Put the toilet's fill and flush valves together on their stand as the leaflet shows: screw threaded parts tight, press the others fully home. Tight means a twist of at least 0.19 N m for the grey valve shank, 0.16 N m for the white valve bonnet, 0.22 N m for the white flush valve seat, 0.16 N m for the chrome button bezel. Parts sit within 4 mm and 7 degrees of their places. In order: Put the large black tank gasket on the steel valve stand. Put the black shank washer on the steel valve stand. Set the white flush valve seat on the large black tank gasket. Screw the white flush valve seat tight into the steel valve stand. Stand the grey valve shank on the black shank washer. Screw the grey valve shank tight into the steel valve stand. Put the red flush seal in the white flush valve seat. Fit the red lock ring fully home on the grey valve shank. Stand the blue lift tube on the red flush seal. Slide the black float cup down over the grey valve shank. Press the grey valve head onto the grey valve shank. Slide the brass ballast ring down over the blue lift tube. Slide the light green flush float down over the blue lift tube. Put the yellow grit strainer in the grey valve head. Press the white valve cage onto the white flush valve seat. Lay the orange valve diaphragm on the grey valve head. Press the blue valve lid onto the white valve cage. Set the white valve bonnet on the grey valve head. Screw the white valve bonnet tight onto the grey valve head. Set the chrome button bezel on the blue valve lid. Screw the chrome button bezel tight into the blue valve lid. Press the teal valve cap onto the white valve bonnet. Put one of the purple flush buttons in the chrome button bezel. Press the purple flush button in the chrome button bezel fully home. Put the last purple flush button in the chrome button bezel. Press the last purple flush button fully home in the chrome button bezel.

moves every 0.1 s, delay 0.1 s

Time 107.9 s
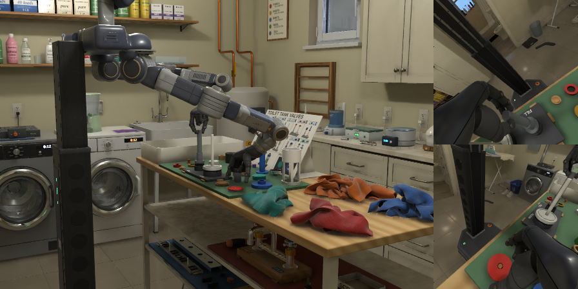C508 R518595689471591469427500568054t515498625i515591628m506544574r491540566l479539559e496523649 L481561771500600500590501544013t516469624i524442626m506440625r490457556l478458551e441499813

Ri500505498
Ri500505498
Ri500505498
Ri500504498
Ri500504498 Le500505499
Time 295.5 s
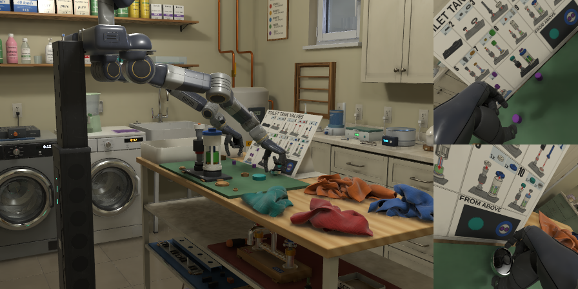C508 R563601754500600500600500495038t515510624i515583625m506544574r490540566l478539559e501512694 L521594818500600500404500471021t515479624i515428625m506457574r490460566l478461560e430501824

hold
Rt500503500i500496500
Rt501504500i500495500
Rr501500500
Rt500504500i500495500
Rt499500500i500499500
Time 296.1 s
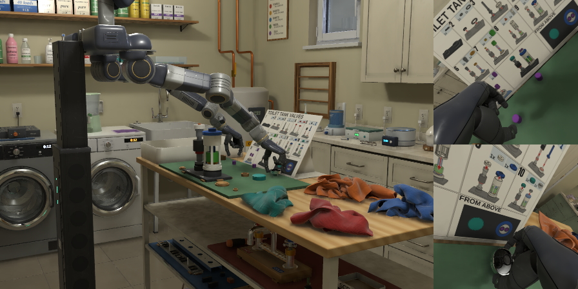C508 R563601754500600500600500495032t515514624i515579626m506544574r490540566l478539559e501512694 L521594818500600500404500471021t515479624i515428625m506457574r490460566l478461560e430501824

Rt500504500i500495500r500500499
Rt501509499i501491499m500500497r500500497l501501498
Rt501512498i501489498
Rm500500497r500500497l501501497
Rt501513498i501488498m500500497r500500497
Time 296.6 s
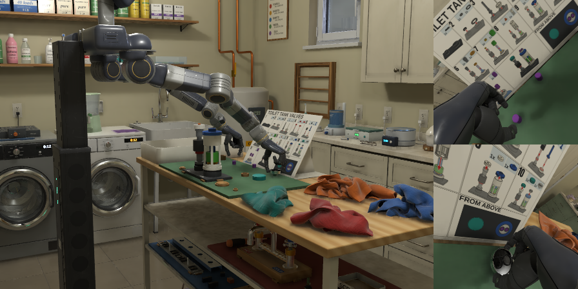C508 R563601754500600500600500495030t515515624i515577626m506544572r490540564l479540558e501512694 L521594818500600500404500471021t515479624i515428625m506457574r490460566l478461560e430501824

Rm500500497l500500498
Rm500500497r500500497l500500498
Rm500500497l500500498
R498496499500499500500m500500497r500500497l500501498
R496481499500493500500
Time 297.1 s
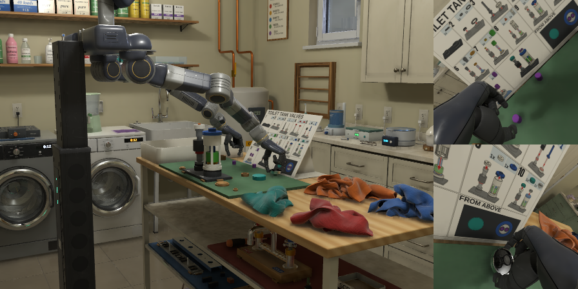C508 R563601754500600500600500495030t515515624i515577625m507544567r490540560l479540554e501512694 L521594818500600500404500471021t515479624i515428625m506457574r490460566l478461560e430501824

R492464498500485500500t500512499m500500497r500501498l500501498e511472472
R485457496500475500500e512465460
R478458495500467500500e509467455
R474463495500463501500m500501499r499501499l500501498e505472457
R473469495500463501500e501479461 Le501503499
